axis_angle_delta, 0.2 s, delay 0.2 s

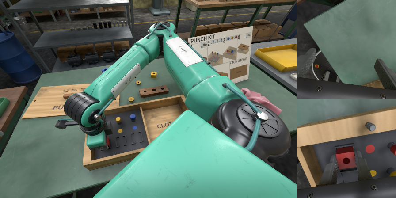R 364 -68 856, 0 1 -100, 86 -50 0, 30. L 518 206 978, -1 0 -100, 40 -92 0, 110. Base. Head -44 49. Camera 110 -54 1327, 48 -45 -75, -69 -73 0

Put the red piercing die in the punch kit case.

right position: 0.1 -0.2 1.1; rotation: 0.93 0.38 0.01 5.0; gripper: 2.0
left position: 0.1 0.0 0.0
base: 0.0 0.0 0.0
head: 0.1 -0.1
